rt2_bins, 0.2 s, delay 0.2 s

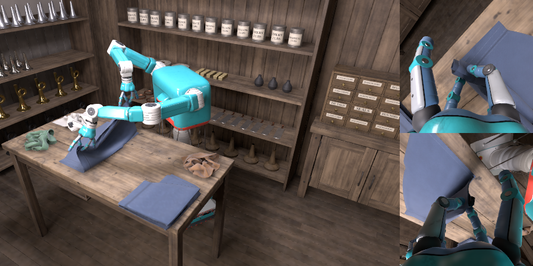R 347 -21 1032, 0 -1 -100, -50 87 -1, 0, tips 0 -12 122, 75 0 122, 0 2 123, -76 0 121. L 677 212 924, 45 3 -89, 45 -87 20, 1, tips 0 11 122, 75 0 122, 0 -3 125, -82 0 118. Base. Camera 784 1609 1774, -43 -75 -50, -87 48 3

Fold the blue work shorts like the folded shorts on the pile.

0 129 137 128 128 128 136 255 128 128 128 128 128 128 128 128 128 128 128 128 120 147 129 127 128 136 255 128 128 128 128 128 128 128 128 128 128 128 128 129 130 120
